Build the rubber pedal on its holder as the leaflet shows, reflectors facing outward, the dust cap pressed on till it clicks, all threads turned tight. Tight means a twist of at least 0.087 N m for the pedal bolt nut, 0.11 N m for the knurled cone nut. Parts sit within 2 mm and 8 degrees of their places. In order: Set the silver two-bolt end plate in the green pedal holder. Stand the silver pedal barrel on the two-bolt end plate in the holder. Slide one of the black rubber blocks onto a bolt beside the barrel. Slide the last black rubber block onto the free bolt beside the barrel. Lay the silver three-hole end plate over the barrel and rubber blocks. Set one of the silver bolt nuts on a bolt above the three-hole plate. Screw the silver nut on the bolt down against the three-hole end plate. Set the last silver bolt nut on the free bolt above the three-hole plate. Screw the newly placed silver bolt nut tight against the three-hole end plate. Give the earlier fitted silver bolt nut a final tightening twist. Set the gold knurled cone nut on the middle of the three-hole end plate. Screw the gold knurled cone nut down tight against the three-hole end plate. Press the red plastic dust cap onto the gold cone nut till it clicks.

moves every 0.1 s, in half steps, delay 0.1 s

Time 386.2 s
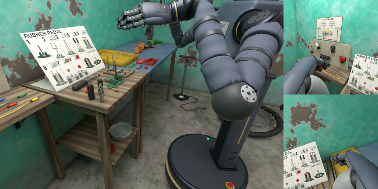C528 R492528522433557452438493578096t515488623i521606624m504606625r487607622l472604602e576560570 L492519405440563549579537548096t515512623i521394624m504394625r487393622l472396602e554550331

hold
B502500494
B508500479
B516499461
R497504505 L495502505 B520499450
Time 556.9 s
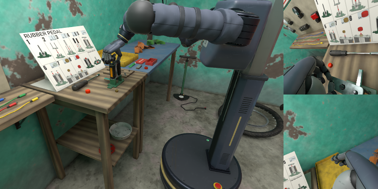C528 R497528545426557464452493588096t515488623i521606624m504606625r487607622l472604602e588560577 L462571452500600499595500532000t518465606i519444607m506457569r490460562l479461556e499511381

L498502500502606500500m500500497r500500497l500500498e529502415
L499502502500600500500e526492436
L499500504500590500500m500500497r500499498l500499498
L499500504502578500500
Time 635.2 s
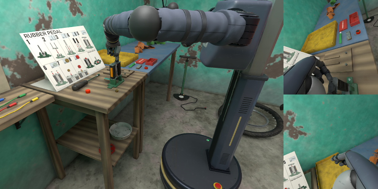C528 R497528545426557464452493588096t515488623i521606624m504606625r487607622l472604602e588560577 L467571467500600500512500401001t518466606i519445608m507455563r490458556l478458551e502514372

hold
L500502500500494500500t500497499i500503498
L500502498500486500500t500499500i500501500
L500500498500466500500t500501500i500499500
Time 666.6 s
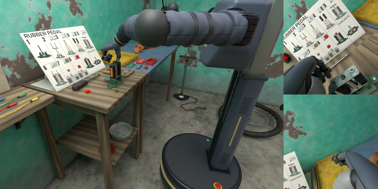C528 R497528545426557464452493588096t515488623i521606624m504606625r487607622l472604602e588560577 L461570453492600503591509459006t518468606i518438607m507456574r490459566l479461560e505516362

L500504500502500500500
hold
Lt500500501
Lt500497501i500503501
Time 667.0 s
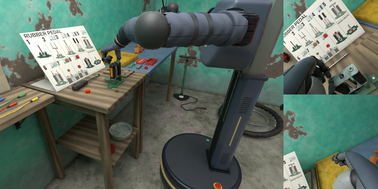C528 R497528545426557464452493588096t515488623i521606624m504606625r487607622l472604602e588560577 L461571453492600503591509459006t518468606i518438607m507456574r490459566l479461560e505517362

Lt500496501i500504501
Li501505500
Lt500497500i501506499
Lt500503501i501505500
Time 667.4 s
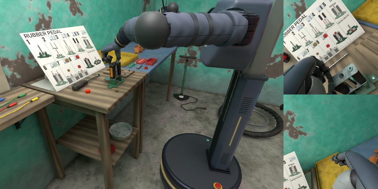C528 R497528545426557464452493588096t515488623i521606624m504606625r487607622l472604602e588560577 L461571453492600503591509459000t518465606i519442608m507456574r490459566l479461560e506517362

Lt500502500i500501499
Lt500498498i500502498m500500499r500500499l500499499
Lm500500497r500500497l501500497
Lt500496499i500503499l501500497
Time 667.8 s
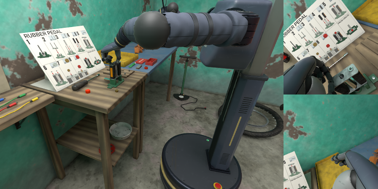C528 R497528545426557464452493588096t515488623i521606624m504606625r487607622l472604602e588560577 L461571453492600503591509459000t518466605i519444607m507456573r490459565l479461559e505517362

L500504500500502500500m500500497r500500497l501500497
L500506500500504500500t501495498i501505498m500500497r500500497
L500506500500504500500m500500497r500500497l500500498
L500506500500504498500t501494498i501506497m500500497r500500497l500500498
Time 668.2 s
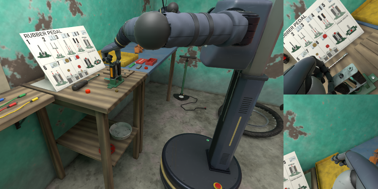C528 R497528545426557464452493588096t515488623i521606624m504606625r487607622l472604602e588560577 L461571453492600504590509458000t518465605i519444608m507456569r490460561l479461555e506517361

hold
Lm500500497r500499497l500499498
hold
Lm500500497l500499498
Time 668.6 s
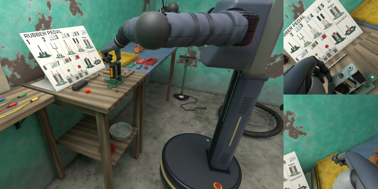C528 R497528545426557464452493588096t515488623i521606624m504606625r487607622l472604602e588560577 L461571453493600504590508456000t518465605i519444608m507456566r490459558l479460553e506517361

Lt501493497i502507496m500499498r499499499l500499499
Lt501490496i502509495m500499500
L500506500500502500500i502510495m500500501r500499500l500499501
L500506500500506500500t501489495i501511494r500499501
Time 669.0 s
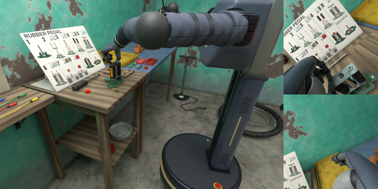C528 R497528545426557464452493588096t515488623i521606624m504606625r487607622l472604602e588560577 L461571452493600504590508456000t518465605i520444608m507455564r490458557l478459552e506517361

L500506502500512500500r500500501
L499506502498524500500t501488494i500512493
L499506502498536500500
Re500500502 L498508500500544500500t502487493i501513492e508494484
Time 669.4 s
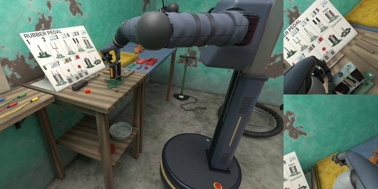C528 R497528545426557464452493588096t515488623i521606624m504606625r487607622l472604602e588560577 L461571453493600504583508445000t518465606i519444608m507456565r490458558l478458553e506517360

L498508500500546498500
L498508500500544500500t501485492i503514491m500500499r500499499l500500499
L499508502500538500500
L500508502500522500500i503515490r500499499
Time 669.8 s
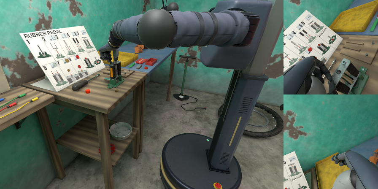C528 R497528545426557464452493588096t515488623i521606624m504606625r487607622l472604602e588560577 L461571453495600506561508421001t520465606i519444608m507456564r490457557l478458552e508515357

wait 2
Lt499487493i502513492r500500499
Lt499495498i500505498
Lt500501500i500499500r500500501
Lt500502500i499498500r500500501
Lt501504501i500496500
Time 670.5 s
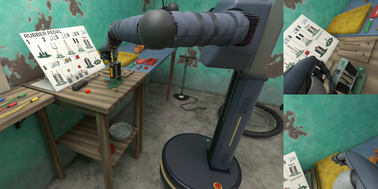C528 R497528545426557464452493588096t515488623i521606624m504606625r487607622l472604602e588560577 L461571453495600507556508417001t520466605i519443608m507456564r490457557l478458552e508516357

L500506500t501505502i500495500
Lt499509501i499489500m500501504r500500502l501501503
Lt498509501m500501507r500503504l500501503
Lt497510502i499495500m500501507r500503504l501503504
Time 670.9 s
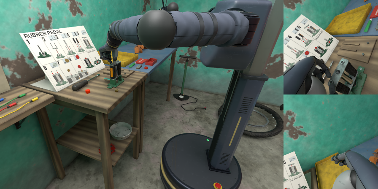C528 R497528545426557464452493588096t515488623i521606624m504606625r487607622l472604602e588560577 L461571453495600506556508417012t519472604i518433608m507457568r490458559l478459554e508516357

Lt497508503i499500500m499500506r500500502l501502503
Lt497506502r500500502l501501503
Lr500501503
Lt499502501r500501503l500500502
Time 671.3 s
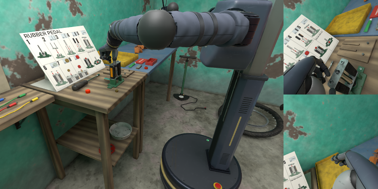C528 R497528545426557464452493588096t515488623i521606624m504606625r487607622l472604602e588560577 L461571453495600506556508417017t516477605i517433608m506457573r490459563l479461557e508516357

Lm500500501
Lt500500501r500500502l500500501
hold
Lt501500501
Lt501500501
Lt501499502
hold
Lt501499502
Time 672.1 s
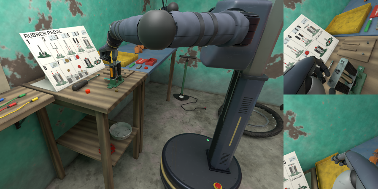C528 R497528545426557464452493588096t515488623i521606624m504606625r487607622l472604602e588560577 L461572453495600506556508417016t516476605i517433608m506457574r490460566l479461559e508516357

Lt501500502
L499504502t501500502
L500488500500496500500
L501470496500490498500t501500502
L507466486500468498500t501499500
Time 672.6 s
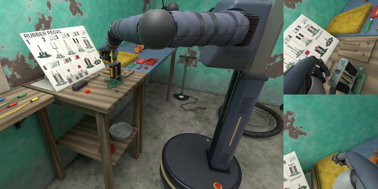C528 R497528545426557464452493588096t515488623i521606624m504606625r487607622l472604602e588560577 L461571453495600506557508418015t517475607i517433608m506457574r490460566l479461559e508515357

L512478474500442498500t500498499e506476492
L513490470497430497500
L511496470497430497500
L512502472497430497500
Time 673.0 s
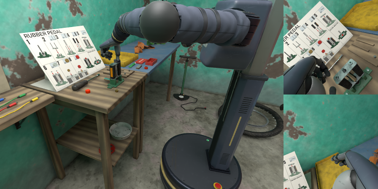C528 R497528545426557464452493588096t515488623i521606624m504606625r487607622l472604602e588560577 L463565448495600503583506444014t517474607i517433608m506457574r490460566l479461559e509511355

L511504470499428496500
L513506470499428496500e485492530
L513508470497428497500e482494535
L513520470497430495500e482506535
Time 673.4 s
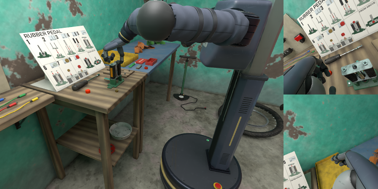C528 R497528545426557464452493588096t515488623i521606624m504606625r487607622l472604602e588560577 L466566440497600501600503502013t517474607i517433608m506457574r490460566l479461559e506510361

L514538472499432494500e482516537
L509558477499448496500e485528532
L505570486499468496500e490534519
L502574493500486498500e492534516
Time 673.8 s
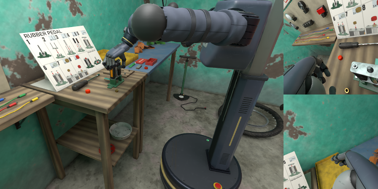C528 R497528545426557464452493588096t515488623i521606624m504606625r487607622l472604602e588560577 L469574435499600500591501542013t517474607i517433608m506457574r490460566l479461559e503514366

L501572498
L500562500
L502550500
L502530500
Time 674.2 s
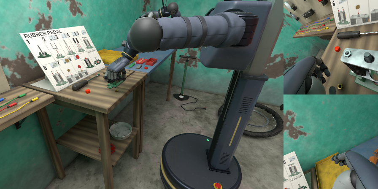C528 R497528545426557464452493588096t515488623i521606624m504606625r487607622l472604602e588560577 L469589434500600500588500548013t517474607i517433608m506457574r490460566l479461559e503521369

hold
hold
hold
L502512500500498500500
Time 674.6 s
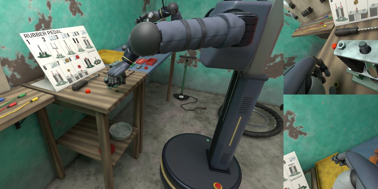C528 R497528545426557464452493588096t515488623i521606624m504606625r487607622l472604602e588560577 L469593434500600500588500547013t517474607i517433608m506457574r490460566l479461559e503524369

L501526498
L501530498
L502526500
L502522500
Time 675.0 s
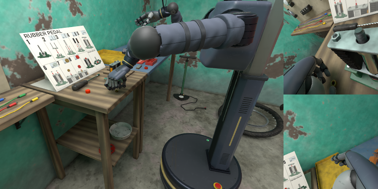C528 R497528545426557464452493588096t515488623i521606624m504606625r487607622l472604602e588560577 L469598434500600500588500548013t517474607i517433608m506457574r490460566l479461559e503526370

L500516500
L500510500
hold
hold
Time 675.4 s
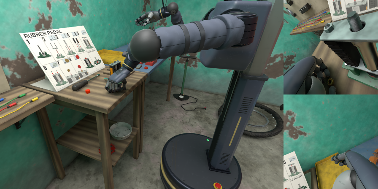C528 R497528545426557464452493588096t515488623i521606624m504606625r487607622l472604602e588560577 L469601434500600500588500548013t517474607i517433608m506457574r490460566l479461559e503528370

Lt500496499i500504500
hold
Lt500496500i500505500
Li500505500
Lt500498500i500505500
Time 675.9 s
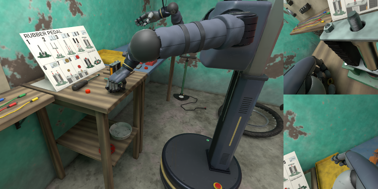C528 R497528545426557464452493588096t515488623i521606624m504606625r487607622l472604602e588560577 L469601434500600500588500548007t517469606i518437608m506457574r490460566l479461559e503528370

Lt500498500i500505500
Lt500497500i500502500
Lt500500499i500501499
Lt501498498i501503498m500500498r500499498l500499499
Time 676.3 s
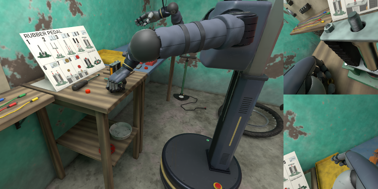C528 R497528545426557464452493588096t515488623i521606624m504606625r487607622l472604602e588560577 L469601434500600500588500548004t517468607i518440608m506457574r490460566l479461559e503528370

Lt501496497i501506497m500500497r500500497l501500497
Li501505498m500500497r500500497l501499497
Lt500495498i501506498m500500497r500500497
Lm500500497r500500497l500500498
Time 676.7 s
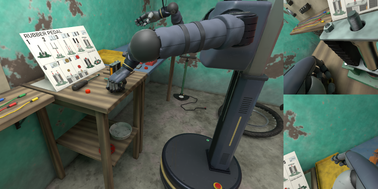C528 R497528545426557464452493588096t515488623i521606624m504606625r487607622l472604602e588560577 L470601434500600500588500548003t518467605i518441607m506457571r490460563l479461556e503528370

Li501507497m500500497r500500497l500500498
Lm500500497r500500497l500500498
L500498500
L500492500m500500497r500499497l500499498e499490502
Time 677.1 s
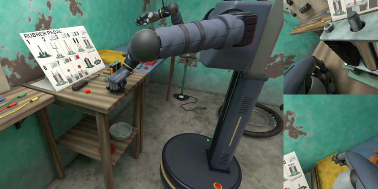C528 R497528545426557464452493588096t515488623i521606624m504606625r487607622l472604602e588560577 L469601434500600500588500548002t518467606i518441608m506457567r491460559l479460554e503528370

L500482500
L502472500
L500462500m500499498r499499499l500499499
L498442500
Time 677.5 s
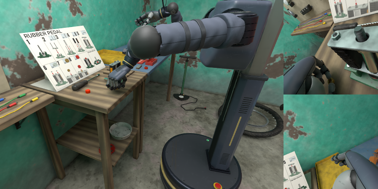C528 R497528545426557464452493588096t515488623i521606624m504606625r487607622l472604602e588560577 L470596434500600500588500548002t518467606i518441608m506457564r491459557l479459552e503526370

L500422502e500456492
L499410506m500499499r500498499
L498410519500496500500
L492422545500492500500
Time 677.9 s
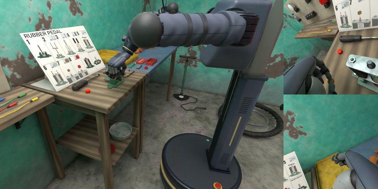C528 R497528545426557464452493588096t515488623i521606624m504606625r487607622l472604602e588560577 L469579435500600500587500549003t518467606i518441608m506455562r490457556l478459551e503518368

L488434569500490498500
L486450588498486499500e480458597
L485466592498484500500e487452606
L488490571500488502500
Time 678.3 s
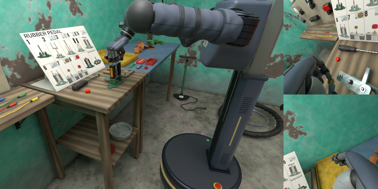C528 R497528545426557465453493588096t515488623i521606624m504606625r487607622l472604602e588560577 L467566451500600500583500556003t518467606i518441608m506455562r490457556l478459551e499510383

L495512540500494500500
L497514513
L498506500
hold
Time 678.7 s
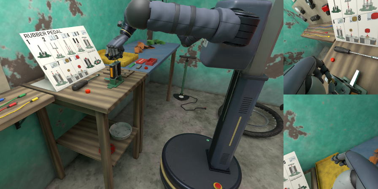C528 R497528545426557464452493588096t515488623i521606624m504606625r487607622l472604602e588560577 L465567459501600499580500560003t518467606i518441608m506455562r490457556l478459551e498508396

hold
hold
hold
L500502500497500505500e500494510
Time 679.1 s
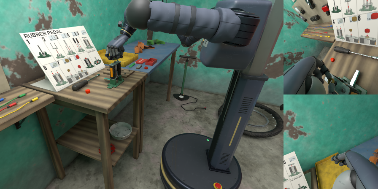C528 R497528545426557464452493588096t515488623i521606624m504606625r487607622l472604602e588560577 L466567459500600499580500560003t518467606i518441608m506455562r490457556l478459551e498509395

L500504500492500508500e502484516
L502504500493500506500
L502506500e502486508
L500508498
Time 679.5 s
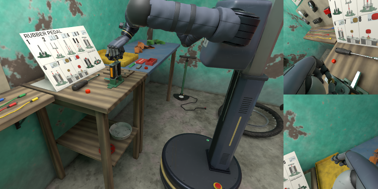C528 R497528545426557464452493588096t515488623i521606624m504606625r487607622l472604602e588560577 L466568459496600495580506560003t518467606i518441608m506455562r490457556l478459551e498507398

L498506499
L500508500
L500506500
L500506500t499496499
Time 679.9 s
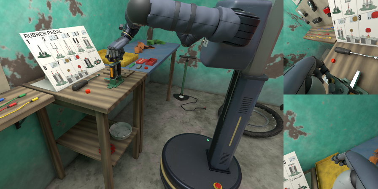C528 R497528545426557464452493588096t515488623i521606624m504606625r487607622l472604602e588560577 L465570459496600495580506560003t518467606i518441608m506455562r490457556l478459551e498506398

L500506500
L500504500
hold
hold
L500504500500528500500
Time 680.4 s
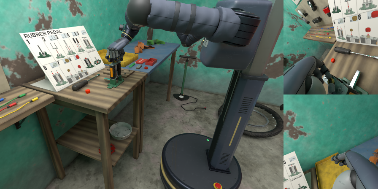C528 R497528545426557464452493588096t515488623i521606624m504606625r487607622l472604602e588560577 L465570459496600495580506560003t518467606i518441608m506455562r490457556l478459551e498506398

L498502499502558500500
L498502499501578498500e507488426
L498502499501590498500
L498502500501596498500e517498409
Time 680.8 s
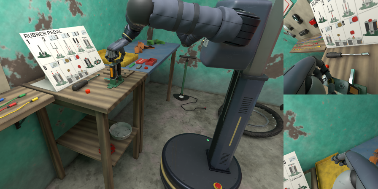C528 R497528545426557464452493588096t515488623i521606624m504606625r487607622l472604602e588560577 L465570459496600497596505527003t517467606i518441608m506455562r490457556l478459551e499505388

L498502500501598496500
L498500500501598496500e522502429
L499502502500594498500e520494446
L499502502500582498500
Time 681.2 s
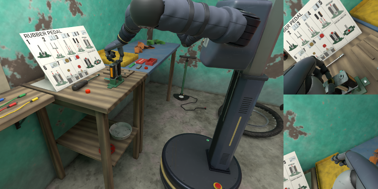C528 R497528545426557464452493588096t515488623i521606624m504606625r487607622l472604602e588560577 L465570459498600500590502456004t517467607i518441608m506455562r490457556l478459551e503505370

L499500502501572498500
L499500502501566498500
L499500502500564500500
L499500502500566500500
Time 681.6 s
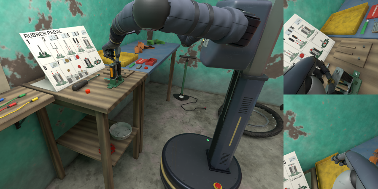C528 R497528545426557464452493588096t515488623i521606624m504606625r487607622l472604602e588560577 L464570460500600500551500414004t517467607i518442608m506455562r490457556l478459551e505506365

L499500502500554500500e493526512
L500500502500534500500
L500500500500518500500
hold
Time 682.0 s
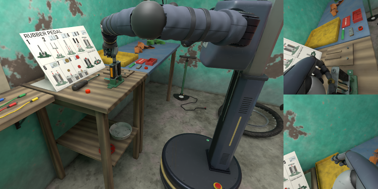C528 R497528545426557464452493588096t515488623i521606624m504606625r487607622l472604602e588560577 L464570460500600500515500401004t518467607i518442608m506455562r490457556l478459551e503512367

hold
L500500500498496500500
L500500498498488500500t500498499i501502499
L500500498500466500500t500501500i500499500
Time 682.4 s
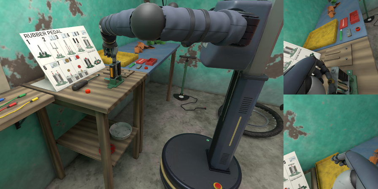C528 R497528545426557464452493588096t515488623i521606624m504606625r487607622l472604602e588560577 L464570460500600500513500401004t518467607i518442608m506455562r490457556l478459551e503512367

L500500498500446500500t500502500i500498500
L500500498500438500500t500503500i499498500
L501500498500434500500t500502500
L502500500500432500500e499476513
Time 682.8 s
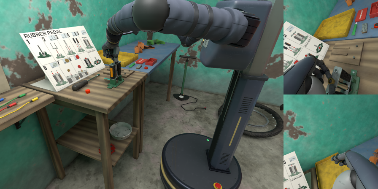C528 R497528545426557464452493588096t515488623i521606624m504606625r487607622l472604602e588560577 L464571459500600500547500412007t518470607i518439608m506455562r490457556l478459551e505505366

L502500500500428500500t500499500
L501500498500422500500i500499500m500501502r500501501l500501501
L500500498500416500500m500501506r500501502l500501504
L502500501500408500500t500499500i500499500r500503503l500501503e483490564
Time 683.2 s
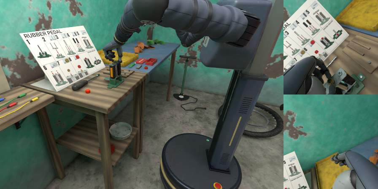C528 R497528545426557464452493588096t515488623i521606624m504606625r487607622l472604602e588560577 L465571459500600500586500449007t518470607i518439608m506455563r490457556l478459551e504501370

L502500501500404500500m500500506r500501505
L502498500498404500500r500501504l501500502e484494588
L504500499498412499500r500500503
L502500501500424498500t500499499m500500501r500500502
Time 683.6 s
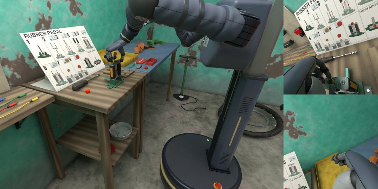C528 R497528545426557465452493588096t515488623i521606624m504606625r487607622l472604602e588560577 L465570459499600501599500517007t518469607i518438608m506456570r490459561l478460555e500500385

L502502501500442498500l500500501
L502502500498464499500l500501501e498502535
L501500498498482499500
hold
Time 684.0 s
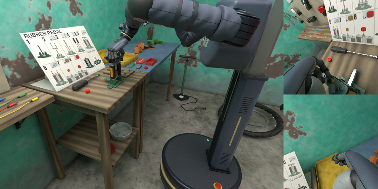C528 R497528545426557464452493588096t515488623i521606624m504606625r487607622l472604602e588560577 L465571459500600500582500558007t517469606i518438608m506456571r490459563l478460557e499502396

hold
Li500502500m500500503r500500503l501500503
L500502500i501505500
Li501505500l500500502
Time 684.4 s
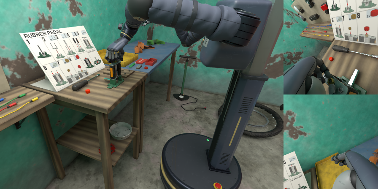C528 R497528545426557464452493588096t515488623i521606624m504606625r487607622l472604602e588560577 L465571459500600500580500560006t518469606i518439608m506457573r490460565l479461559e499502397

L500500500502502500500i501505500m500500501
Lt500498499i500502498
L500500500500504500500t500495498i500504497m500500498r500500498l500500498
L500500500500506500500t501493497i501505496m500500497r500500497l501500497
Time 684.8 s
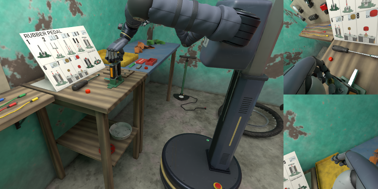C528 R497528545426557464452493588096t515488623i521606624m504606625r487607622l472604602e588560577 L465571459500600501581500559004t518468606i518441608m506457574r490459566l478461560e499502397

L500500500500514500500m500500497r500500497
L500500500500538500500i501506497m500500497r500500497l501499497
L498498499500566500500t500494498m500500497r500500497e506490447
L496498499500590500500m500500497r500500497l500500498
